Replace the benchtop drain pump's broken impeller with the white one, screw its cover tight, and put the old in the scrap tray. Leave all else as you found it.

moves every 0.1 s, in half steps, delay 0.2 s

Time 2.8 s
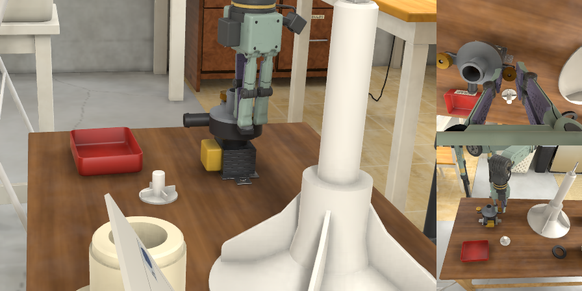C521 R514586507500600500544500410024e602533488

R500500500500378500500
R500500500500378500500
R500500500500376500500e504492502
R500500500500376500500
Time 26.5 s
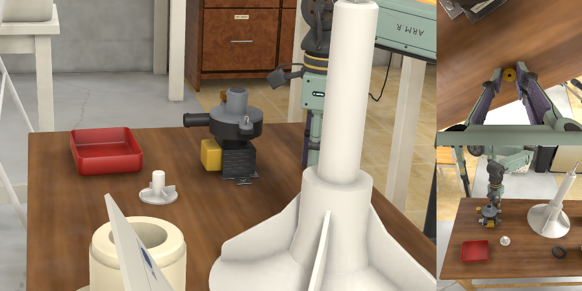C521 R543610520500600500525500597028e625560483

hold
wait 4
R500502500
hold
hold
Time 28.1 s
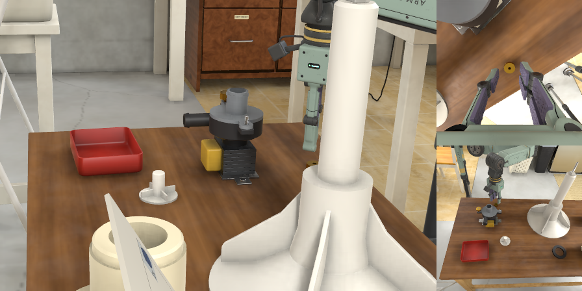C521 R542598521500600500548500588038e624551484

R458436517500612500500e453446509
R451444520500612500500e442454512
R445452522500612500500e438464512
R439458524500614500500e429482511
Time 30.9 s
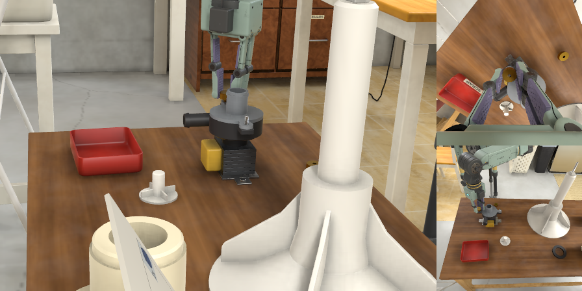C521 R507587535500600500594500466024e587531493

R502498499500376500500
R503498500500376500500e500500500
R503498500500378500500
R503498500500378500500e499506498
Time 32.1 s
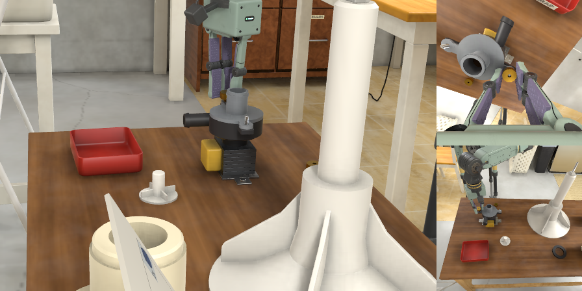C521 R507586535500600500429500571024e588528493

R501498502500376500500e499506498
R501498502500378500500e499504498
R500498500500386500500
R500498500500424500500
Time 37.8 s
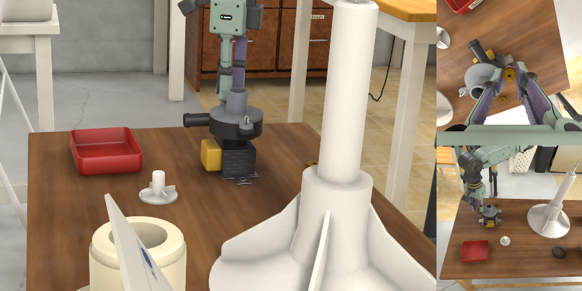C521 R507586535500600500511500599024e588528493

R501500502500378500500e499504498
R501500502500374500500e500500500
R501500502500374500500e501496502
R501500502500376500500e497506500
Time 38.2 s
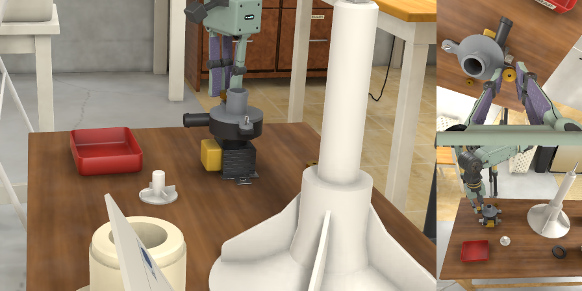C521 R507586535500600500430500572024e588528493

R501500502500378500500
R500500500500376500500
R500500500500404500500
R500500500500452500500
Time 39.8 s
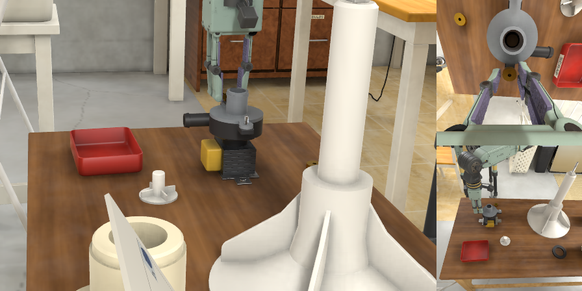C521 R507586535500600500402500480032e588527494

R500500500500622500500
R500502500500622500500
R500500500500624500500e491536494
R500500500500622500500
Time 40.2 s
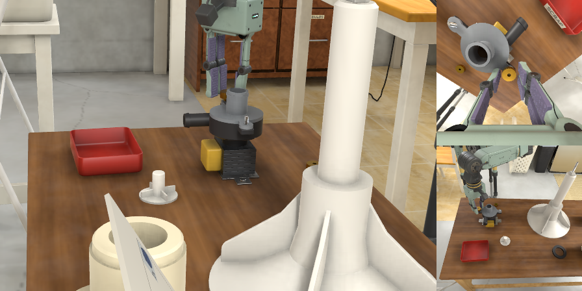C521 R507586535500600500423500564032e587534492

R500500500500624500500e493522497
R500500500500626500500e501492502
R500500500500624500500
R500500500500624500500
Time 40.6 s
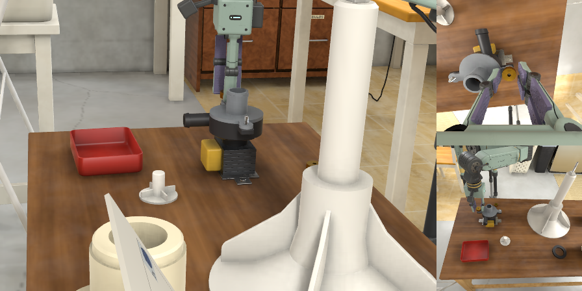C521 R507586535500600500501500600032e585540491

R500502500500624500500e500498500
R500500500500622500500
R500498500500624500500
R500502500500622500500e501494502
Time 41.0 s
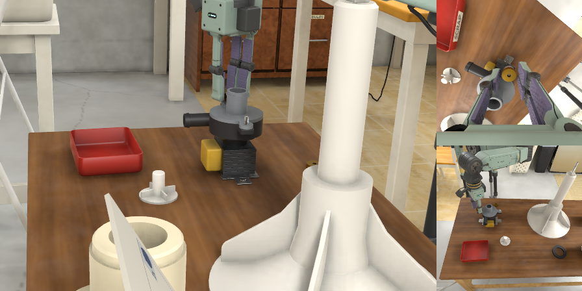C521 R507586535500600500579500561032e585540491

R500500500500622500500
R500498500500624500500e502502499
R500502500500624500500e503492500
R500500500500624500500
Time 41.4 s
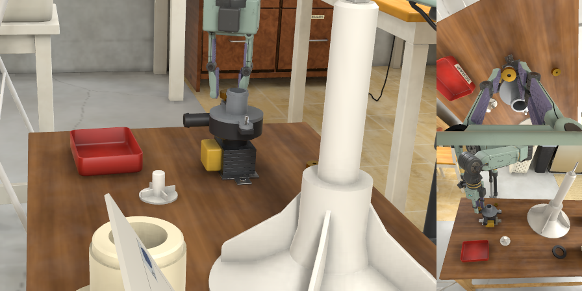C521 R508586535500600500597500476032e585540491

R500498500500616500483e497506500
R500502500500572500500
R500500500500528500500
hold
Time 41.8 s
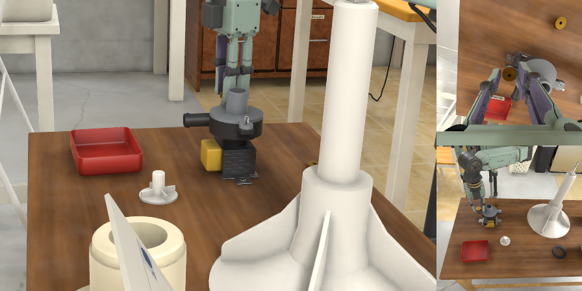C521 R507586535500600500543500410032e585540491

hold
hold
hold
hold
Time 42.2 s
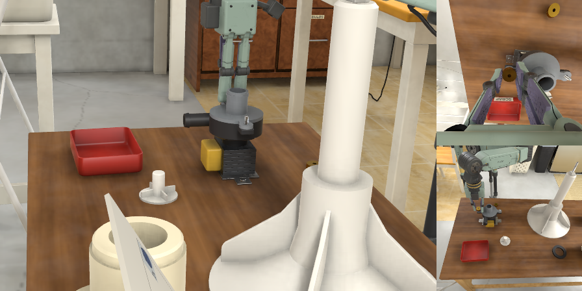C521 R507586535500600500532500405024e585541491

R500498500500492500500
R500498500500450500500
R500498500500406500500
R500498500500382500500
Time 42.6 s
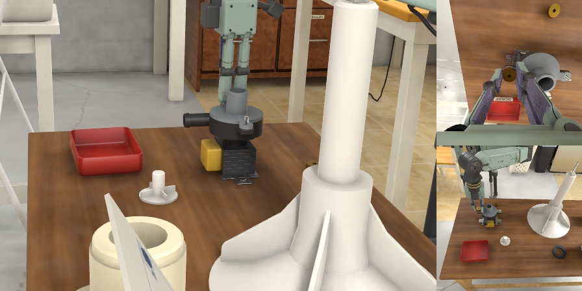C521 R507586535500600500534500406024e585541491

R500498500500378500500
R500498500500378500500
R502498499500378500500
R502498499500376500500
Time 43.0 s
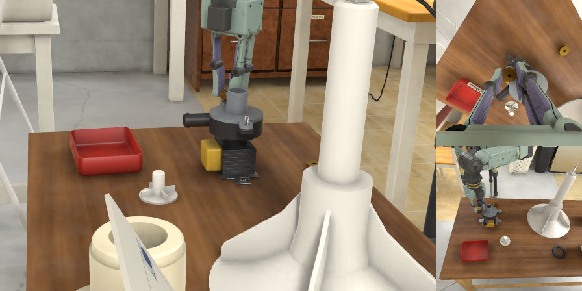C521 R507586535500600500590500457024e586535492

R502498499500378500500
R502498499499374498500e503482505
R502498499499378498500e500494503
R503498500500378500500e498500501
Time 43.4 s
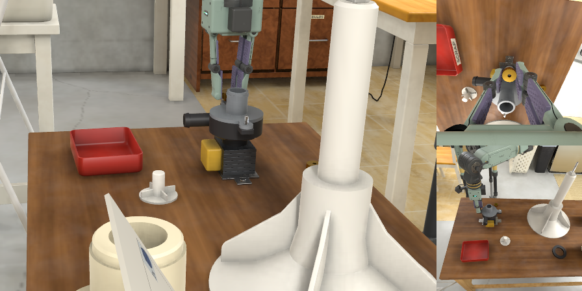C521 R507586535500600500590500544024e588528493

R503498500500376500500e500502500
R503498500500376500500e501494502
R503498500500378500500e497502500
R503498500500378500500
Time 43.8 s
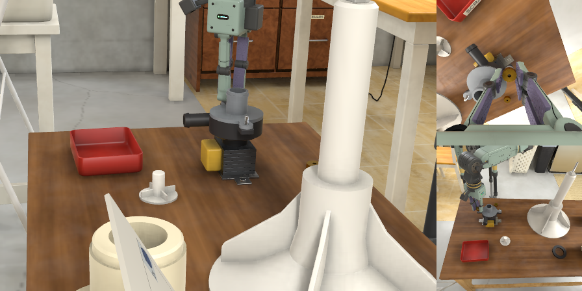C521 R507586535499600500522500597024e588528493

R501498502500374500500e497506500
R501498502502376499500e498502501
R501498502502378499500e497506500
R501498502500378500500e499502498
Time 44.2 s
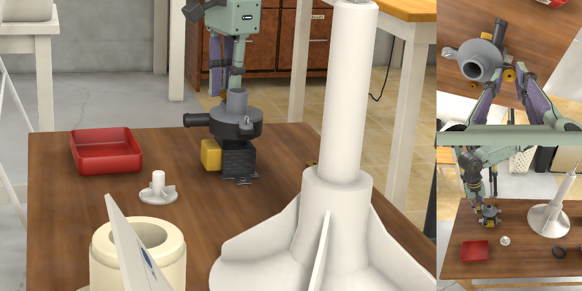C521 R507586535499600499438500578024e588527494

R501498502500374500500e500498500
R501498502500378500500e500500500
R501498502500386500500
R501498502500428500500e500494503
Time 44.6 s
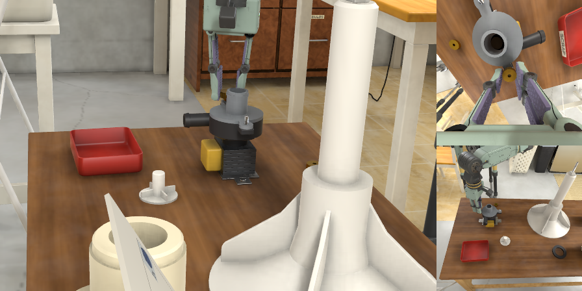C521 R507586535500600500400500500024e588527493

R500498500500472500500
hold
hold
R500498500500500500510
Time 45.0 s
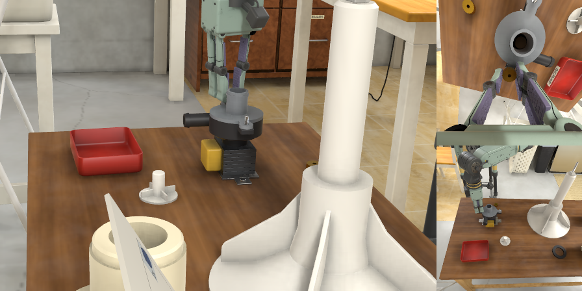C521 R507586535500600500415500448024e588527494

R500498500500500500508
hold
hold
R500500500500510500500
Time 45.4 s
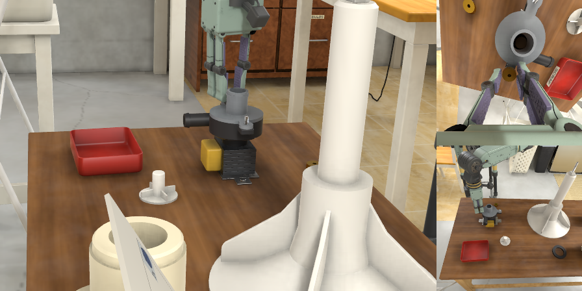C521 R507586535500600500415500448032e588527494

R500500500500550500500
R500500500500594500500
R498502501500618500500
R500500503500624500500
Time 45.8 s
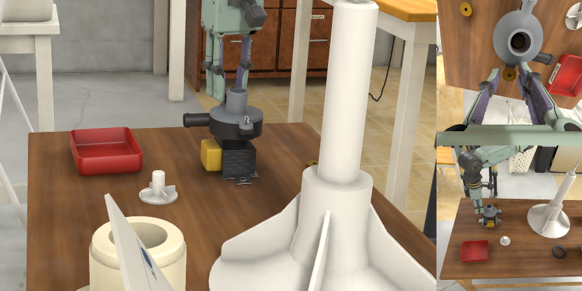C521 R508585535500600500408500460033e588528493

R500500500500626500500
R502500499500622500500
R500500500500624500500e491536494
R500500500500624500500
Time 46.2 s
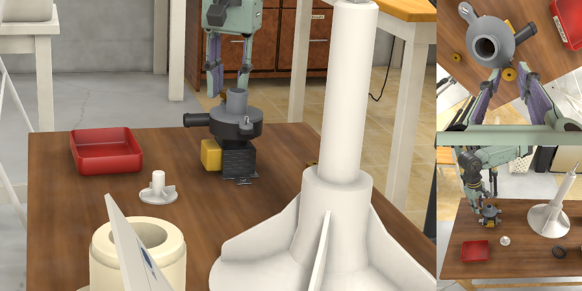C521 R507586535500600500411500545032e586534492

R500502500500624500500e497506500
R500502500500622500500
R500500500500622500500
R500500500500624500500e500500500
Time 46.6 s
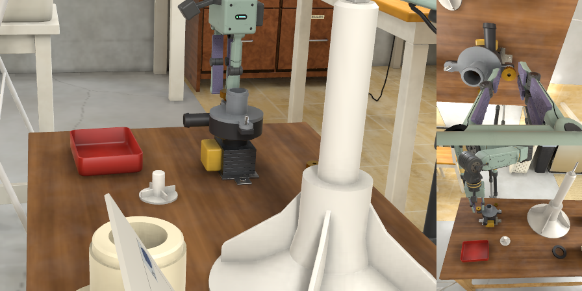C521 R507586535500600500480500598032e585539491

R500500500500622500500e504484502
R500498500498624501500
R499500498500624500500e502502499
R500500500500624500500e501492502
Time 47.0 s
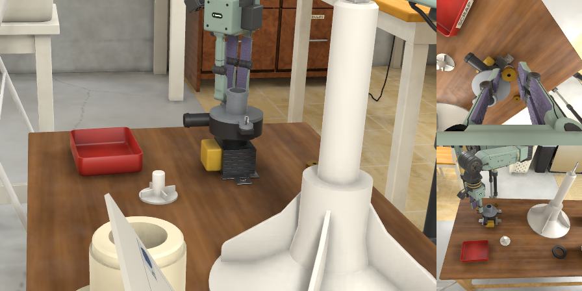C521 R508586535500600500564500577032e585539491

R500500500500622500500
R500500500500624500500e497508500
R500500500500624500500e501492502
R500500500500622500500
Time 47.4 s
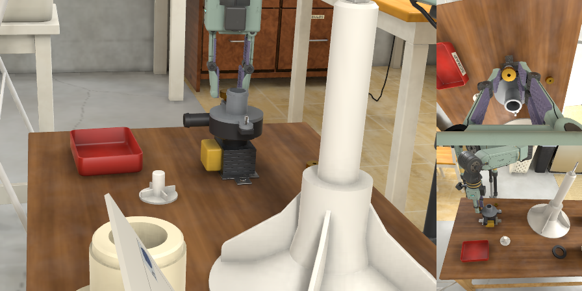C521 R508585535500600500600500498032e585539491

R500500500500624500500e499508498
R500502500500616500483e501492502
R500500500500576500500
R500498500
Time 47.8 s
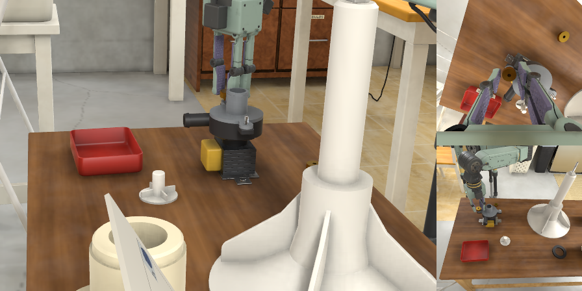C521 R507586535500600500561500421032e585540491

R500500500500504500500
hold
hold
hold
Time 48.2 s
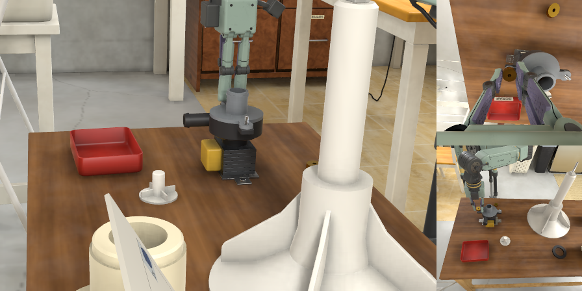C521 R507586535500600500532500405024e585539491

hold
R500500500500492500500
R500500500500450500500
R500500500500404500500
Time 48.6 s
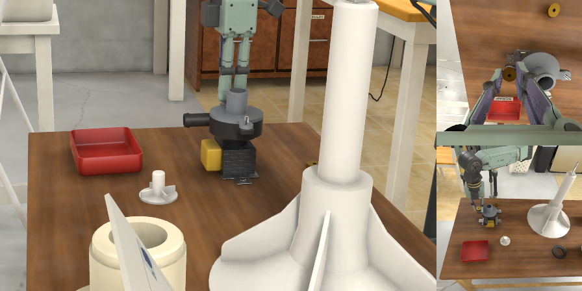C521 R507586535500600500532500405024e585539491

R500500500500382500500
R500500500500378500500
R502500499500376500500e508456511
R502500499500376500500
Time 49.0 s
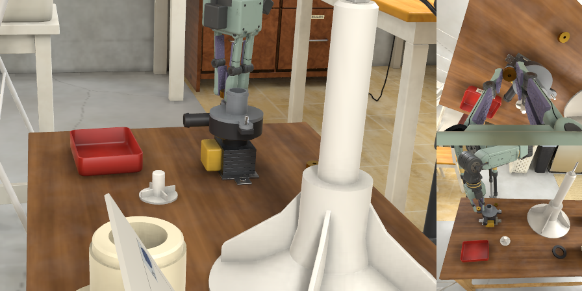C521 R507586535500600500578500437024e586535492

R502500499500376500500e503476508
R502500499500374500500e501496502
R502500499500376500500e501494502
R503500500500376500500e499504498
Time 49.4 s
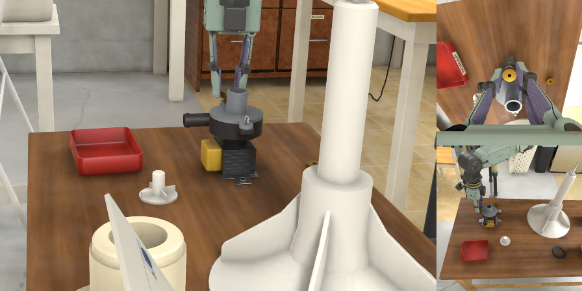C521 R507586535500600500598500522024e588527494

R503500500500378500500
R503500500500376500500e499506498
R503500500500378500500e500502500
R501500502500376500500e499506498
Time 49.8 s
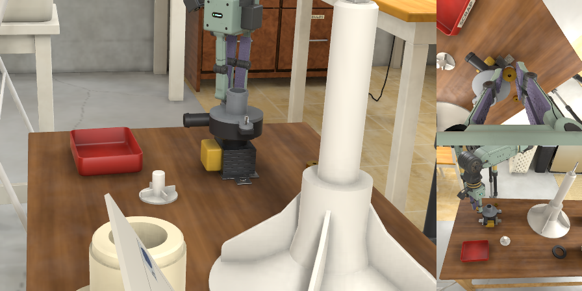C521 R507586535500600500543500590024e588527494

R501500502500378500500e500500500
R501498502500378500500e500498500
R501498502500376500500e497504500
R501498502500374500500
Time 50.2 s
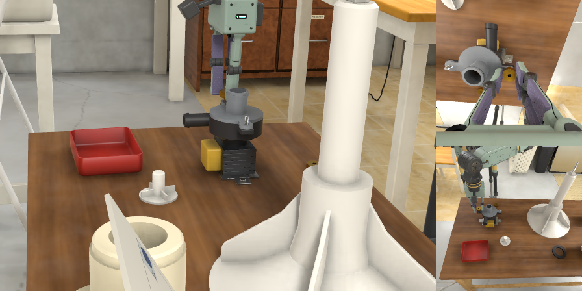C521 R507586535500600500457500590024e588527494

R501498502500378500500e500502500
R501496502500376500500e500498500
R500494500500374500500e501494502
R500492500500384500500e498498501
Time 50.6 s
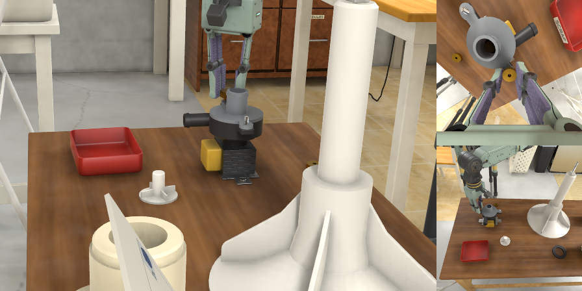C521 R507585535500600499403500524024e588527494

R500494500500426500500e499506498
hold
hold
R498500501500500500500
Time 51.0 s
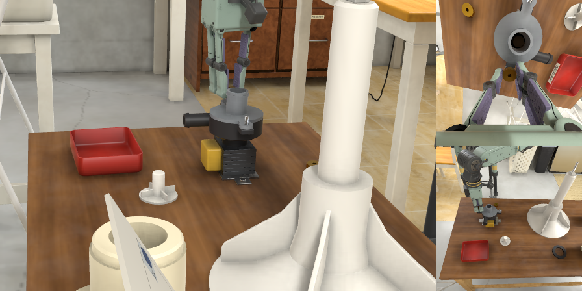C521 R508584535500600500413500450024e588527494

hold
R501498502
R503484500501502502500
R508472501501508502500
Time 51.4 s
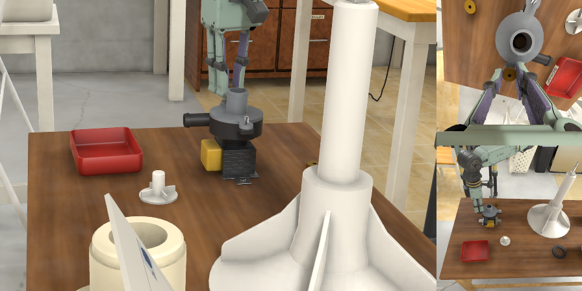C521 R507584535500600500415500448024e588527494

R533474508500528500500
R560492516499548498500
R584520521500560500500
R595546523502564499500
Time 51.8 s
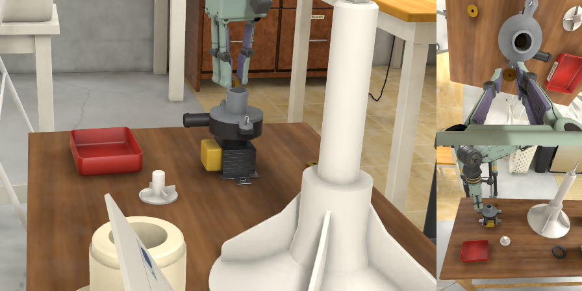C521 R510580536500600500410500456024e590525493

R589572522500564497500
R579590522500566497500e545566473
R558598515502562499500e529572479
R533592508502554499500e514566485
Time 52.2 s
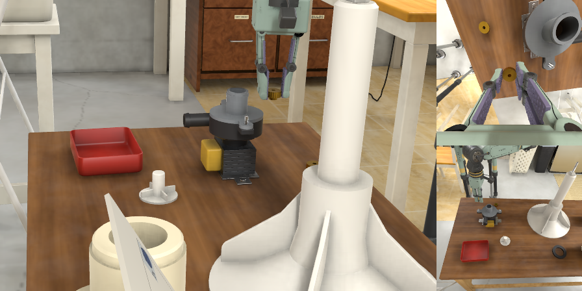C521 R528588540499600500400499499024e602532488

R515570504500536500500
R504546502500516500500
R501524502
R500510500500500500514
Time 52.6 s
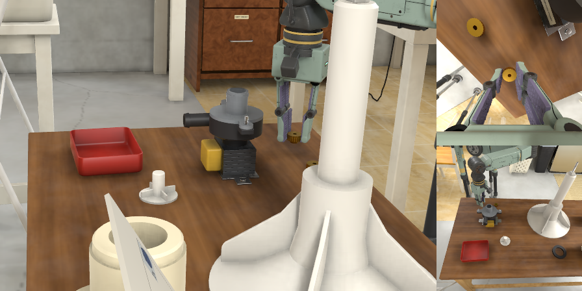C521 R537607542500600500407500536024e606545485

hold
hold
hold
hold
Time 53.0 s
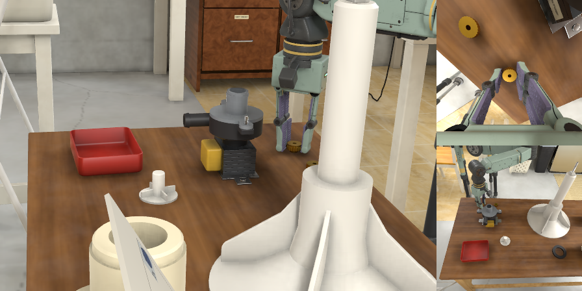C521 R537610543500600500408500538030e606547484

hold
R500482500500500500509
R499462498500502500500
R495436496500516500500
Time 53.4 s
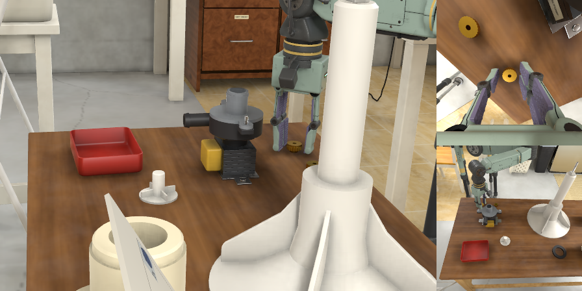C521 R537610543500600500408500538038e606547484

R489416491500534500500
R476402480500548500500
R462398468500556500500
R446406455499560498500e475458513
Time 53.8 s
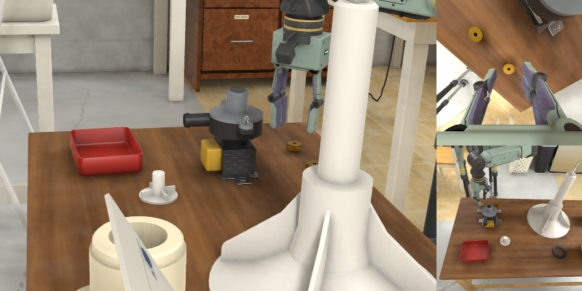C521 R536598542500600500413500549047e607541485

R432418446499560498500e466456517
R421440438500560500500
R419464435500558500500e455488512
R436496448498550501500e467486512
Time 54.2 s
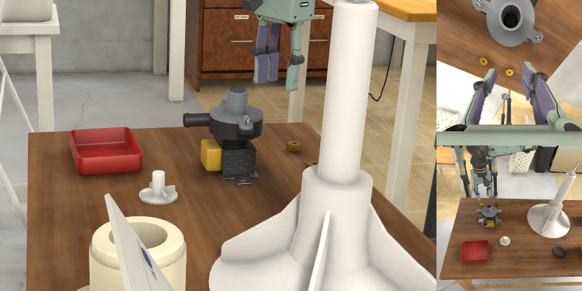C521 R525578533500600500440500580047e602533488

R453518462498540501500e477496506
R476538480498524501500
R491550491
R499548498
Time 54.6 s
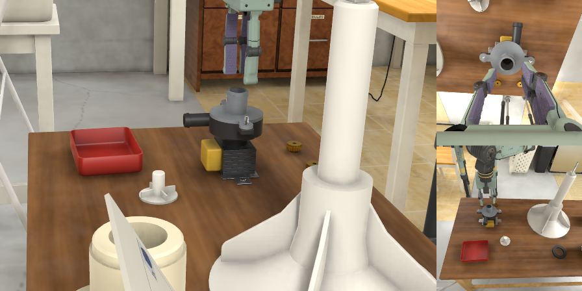C521 R512575522501600501472500596047e594532490

R500538500498498501474
R500524500
R500514500
R500504500
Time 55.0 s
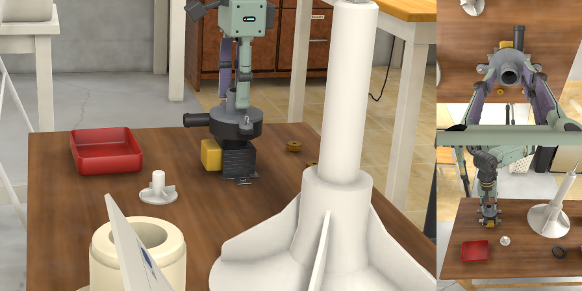C521 R511584521500600500476500597046e594536489

hold
hold
R500484500
R500466500
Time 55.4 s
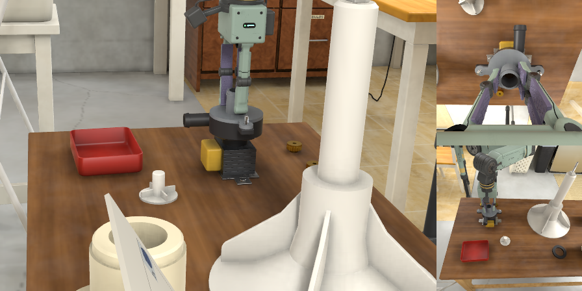C521 R511586521500600499476500597031e594537489

R503450498
R510446490
R533450467
R557460442
